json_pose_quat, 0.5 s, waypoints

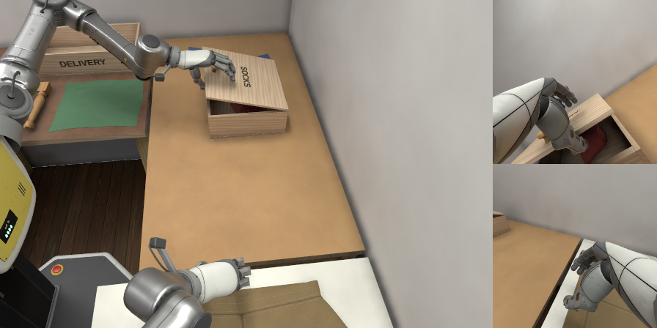R 600 -170 931, -3 47 -88, 100 6 0, 53, tips 13 16 134, 25 85 135, 6 85 135, -11 86 131. L 630 433 979, 52 1 -86, -86 -2 -52, 76, tips 11 -4 134, 25 -96 136, 7 -97 135, -12 -97 131. Base. Camera 621 -522 1697, 7 65 -76, 100 -9 1
{"right": {"position": [0.600, -0.170, 0.931], "rotation": [0.175, -0.664, -0.708, -0.165], "gripper": 0.053, "thumb": [0.013, 0.016, 0.134], "index": [0.025, 0.085, 0.135], "middle": [0.006, 0.085, 0.135], "ring": [-0.011, 0.086, 0.131]}, "left": {"position": [0.630, 0.433, 0.979], "rotation": [0.192, -0.691, 0.672, -0.187], "gripper": 0.076, "thumb": [0.011, -0.004, 0.134], "index": [0.025, -0.096, 0.136], "middle": [0.007, -0.097, 0.135], "ring": [-0.012, -0.097, 0.131]}, "base": [0.000, 0.000, 0.000]}

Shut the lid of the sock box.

{"left": {"position": [0.616, 0.434, 0.943], "rotation": [0.190, -0.691, 0.672, -0.186], "gripper": 0.074, "thumb": [0.011, -0.007, 0.134], "index": [0.025, -0.097, 0.135]}}
